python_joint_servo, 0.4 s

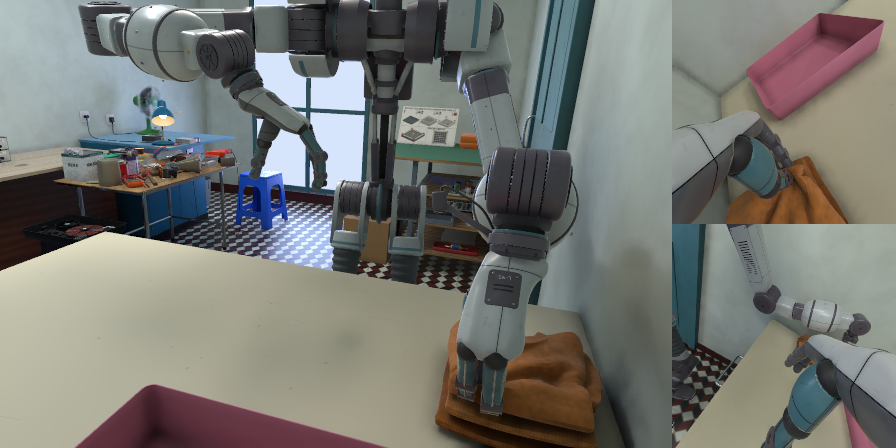R joints 96 71 -98 137 91 -47 -17, 411 -146 1062, 0 0 -100, 18 98 0, 119, tips 21 -14 152, 30 130 153, 5 130 154. L joints 43 13 -13 86 19 -92 2, 754 205 893, -25 5 -97, -95 17 26, 1, tips 21 -46 153, 30 -68 155, 5 -68 154. Torso joints 552. Base. Camera 1242 114 1245, -93 -18 -31, -20 98 3
right.servo_j([1.674, 1.234, -1.704, 2.391, 1.581, -0.827, -0.305])
right.gripper.move(0.119)
right.move_thumb(0.021, -0.014, 0.152)
right.move_index(0.030, 0.130, 0.153)
right.move_middle(0.005, 0.130, 0.154)
left.servo_j([0.744, 0.231, -0.223, 1.497, 0.326, -1.612, 0.034])
left.gripper.move(0.001)
left.move_thumb(0.021, -0.046, 0.153)
left.move_index(0.030, -0.068, 0.155)
left.move_middle(0.005, -0.068, 0.154)
torso.move(0.552)
base.move(0.000, 0.000, 0.000)

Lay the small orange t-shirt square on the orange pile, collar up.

right.move_index(0.030, 0.130, 0.154)
left.servo_j([0.771, 0.218, -0.227, 1.453, 0.301, -1.622, 0.067])
left.gripper.move(0.000)
left.move_thumb(0.023, -0.060, 0.148)
left.move_index(0.030, -0.059, 0.151)
left.move_middle(0.006, -0.065, 0.153)
